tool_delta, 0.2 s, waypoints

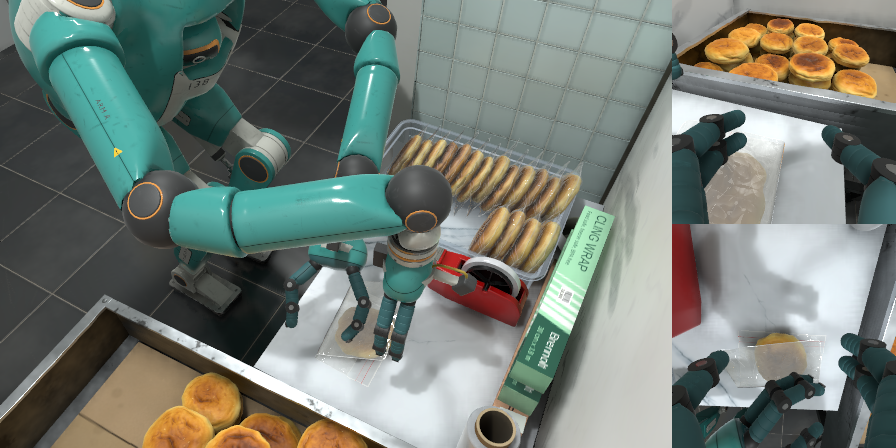R 78 646 398, 0 100 0, -39 0 -92, 102, tips 0 -60 145, 12 59 146, -12 59 147. L -39 689 408, -24 47 -85, -96 -1 27, 70, tips 0 44 146, 12 -43 147, -12 -43 147. Camera 1258, -2 75 66, 100 2 0

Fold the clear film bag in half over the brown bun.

R493507504512500502501t500501500i500500500m500500500 L496515493499499501499t500500500i500500500m500499500
